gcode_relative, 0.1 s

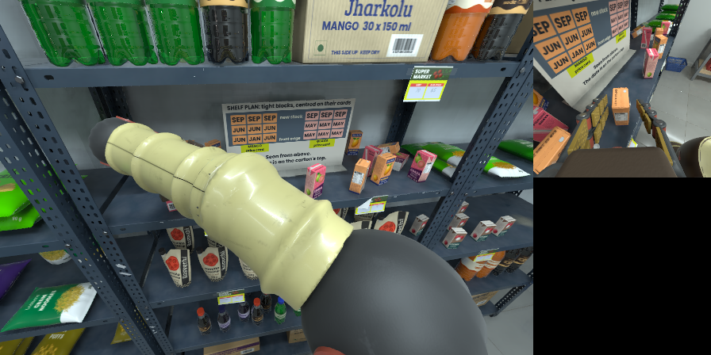R 551 166 90, 40 -70 -58, -87 -50 1, 58. Base. Head -10 32. Camera 63 179 396, 83 -15 -53, -17 -98 0

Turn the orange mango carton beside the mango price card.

G91 G1 X0.0 Y0.0 Z0.0 A0.0 B0.0 C0.0 S18.4
